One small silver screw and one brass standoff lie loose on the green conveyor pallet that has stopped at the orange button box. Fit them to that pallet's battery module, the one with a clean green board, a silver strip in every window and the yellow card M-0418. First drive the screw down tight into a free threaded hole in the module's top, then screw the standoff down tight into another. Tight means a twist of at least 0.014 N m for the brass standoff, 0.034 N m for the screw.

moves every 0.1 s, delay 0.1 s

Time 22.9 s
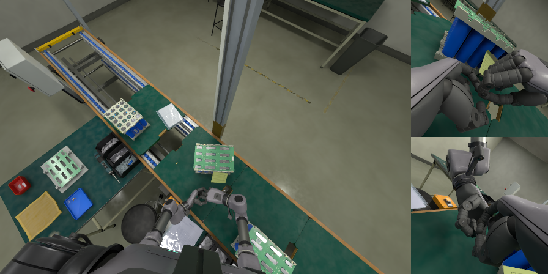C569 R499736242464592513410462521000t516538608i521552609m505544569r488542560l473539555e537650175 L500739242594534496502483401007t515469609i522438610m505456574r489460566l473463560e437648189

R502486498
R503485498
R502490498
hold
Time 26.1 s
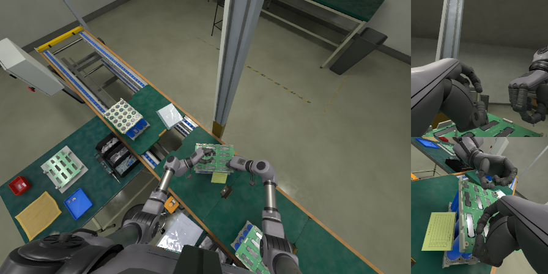C569 R537714283486599497414490550000t516538608i521552609m505544569r488542560l473539555e559652199 L510701300591541507474569432007t515469609i522438610m505456574r489460566l473463560e438653218

L501503514502499503500
hold
hold
Rt499501500
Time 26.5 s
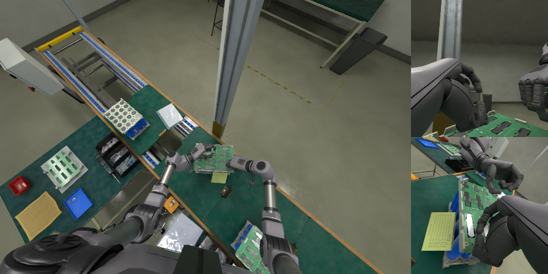C569 R537714283486599496414490550000t516538608i521552609m505544569r488542560l473539555e559652199 L510703305589544510473570434007t515469609i522438610m505456574r489460566l473463560e439653225

hold
R500500500500500501500
R501501501499500502500t500502500 L500500500
R501503501499500504500
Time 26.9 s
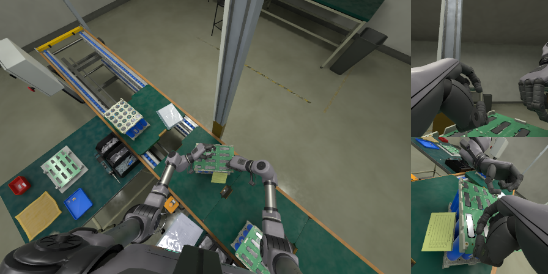C569 R536714283485599496414489550000t515537608i521552609m505544569r488542560l473539555e559652199 L510703305589544510473570434007t515469609i522438610m505456574r489460566l473463560e439653225

R502504501499500506500i500498499
R502504501499500508500
R503504502498500508500
R503504502498500507500
